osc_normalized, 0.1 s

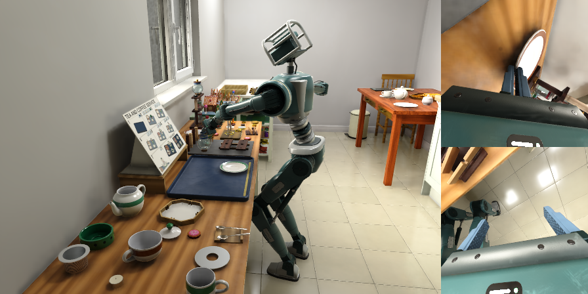R 240 -421 872, 0 0 -100, 0 -100 0, 110. L 667 -115 761, 75 -28 -60, 57 -21 80, 5. Base. Camera -479 1758 1411, 45 -83 -33, -88 -47 -2

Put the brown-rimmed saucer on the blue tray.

[0.000, 0.000, 0.000, 0.000, 0.000, 0.000, -1.00, 0.000, 0.001, 0.062, 0.000, 0.000, 0.000, 1.00, 0.000, 0.000, 0.000]
